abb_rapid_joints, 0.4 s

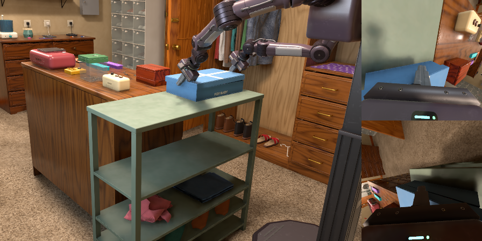R joints 24 10 -21 71 0 -56 -67, 689 -196 991, 61 -8 -79, -79 0 -62, 0. L joints 66 32 -96 62 -27 -24 17, 706 207 976, 62 -2 -79, 79 -1 62, 0. Torso joints 933. Base. Camera -475 1421 1362, 65 -68 -33, -71 -70 5
T_ROB_R: MoveAbsJ [24.0,10.3,-20.9,71.3,0.3,-56.1,-67.3], vmax, fine, tool0;
T_ROB_R: g_MoveTo 0.0;
T_ROB_L: MoveAbsJ [66.4,31.9,-95.7,62.3,-27.3,-24.3,17.3], vmax, fine, tool0;
T_ROB_L: g_MoveTo 0.0;
Set_torso [933.3];
Set_base [0.0,0.0,0.0];

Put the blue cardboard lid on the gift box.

T_ROB_R: MoveAbsJ [24.3,10.0,-22.0,71.5,1.1,-56.8,-67.0], vmax, fine, tool0;
T_ROB_L: MoveAbsJ [66.4,31.3,-95.5,62.6,-27.4,-24.4,17.7], vmax, fine, tool0;
